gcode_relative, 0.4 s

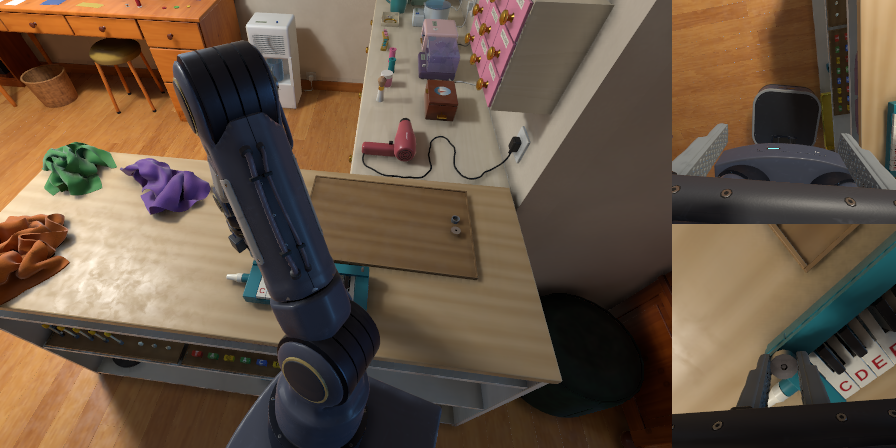R 344 -412 839, -1 0 -100, -92 39 1, 25. L 375 43 1174, 0 0 -100, 0 -100 0, 110. Base. Head -68 52. Camera 0 -71 1535, 23 -57 -79, -93 -37 0

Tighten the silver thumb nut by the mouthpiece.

T1 G91 G1 X0.0 Y0.0 Z0.0 A0.0 B0.0 C0.0 S40.0
